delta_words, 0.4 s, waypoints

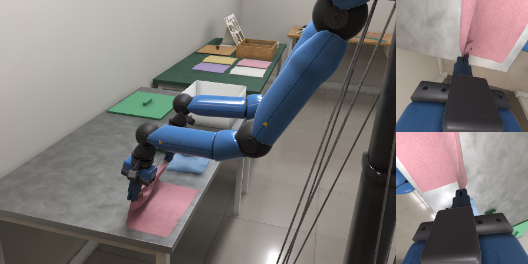R -80 696 1422, -22 97 10, -90 -24 37, 2. L -176 705 1158, -23 97 8, 90 24 -36, 2. Base. Camera 1612, 2 38 92, 100 -4 0

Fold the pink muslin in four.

R left 8 down 4 away 2 tipleft 1 close 2 L left 5 down 3 away 2 tipleft 1 close 1 B500500500
